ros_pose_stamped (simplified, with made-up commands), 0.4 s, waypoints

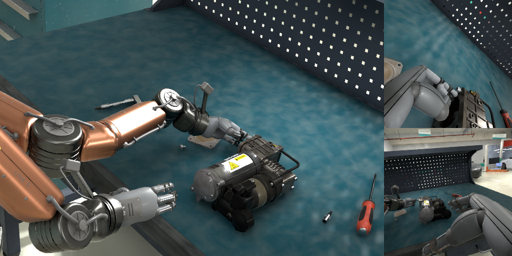R 503 -84 177, -4 86 -51, 97 15 18, 81, tips 13 -10 103, 18 89 104, 3 90 105, -11 90 102. L 707 297 62, 91 -37 -18, -25 -85 46, 0, tips 18 -37 67, 15 -37 103, 5 -37 63, -9 -34 56. Camera 592 -946 874, -1 84 -54, 99 8 9
right_pose: {position: {x: 0.5027, y: -0.0845, z: 0.1769}, orientation: {x: -0.531, y: -0.689, z: -0.375, w: 0.321}}
right_gripper: {position: 0.0806}
right_thumb: {thumb_x: 0.0125, thumb_y: -0.0103, thumb_z: 0.1033}
right_index: {index_x: 0.0178, index_y: 0.0890, index_z: 0.1043}
right_middle: {middle_x: 0.0033, middle_y: 0.0896, middle_z: 0.1053}
right_ring: {ring_x: -0.0106, ring_y: 0.0899, ring_z: 0.1022}
left_pose: {position: {x: 0.7066, y: 0.2974, z: 0.0622}, orientation: {x: 0.766, y: 0.041, z: 0.580, w: 0.272}}
left_gripper: {position: 0.0000}
left_thumb: {thumb_x: 0.0178, thumb_y: -0.0373, thumb_z: 0.0673}
left_index: {index_x: 0.0150, index_y: -0.0372, index_z: 0.1033}
left_middle: {middle_x: 0.0049, middle_y: -0.0369, middle_z: 0.0628}
left_ring: {ring_x: -0.0089, ring_y: -0.0340, ring_z: 0.0560}

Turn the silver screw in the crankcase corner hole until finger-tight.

right_pose: {position: {x: 0.5028, y: -0.0841, z: 0.1769}, orientation: {x: -0.531, y: -0.689, z: -0.375, w: 0.321}}
left_pose: {position: {x: 0.7153, y: 0.3072, z: 0.0657}, orientation: {x: 0.767, y: 0.040, z: 0.580, w: 0.271}}
left_thumb: {thumb_x: 0.0181, thumb_y: -0.0375, thumb_z: 0.0674}
left_index: {index_x: 0.0146, index_y: -0.0383, index_z: 0.1037}
left_middle: {middle_x: 0.0049, middle_y: -0.0369, middle_z: 0.0627}
left_ring: {ring_x: -0.0088, ring_y: -0.0340, ring_z: 0.0559}
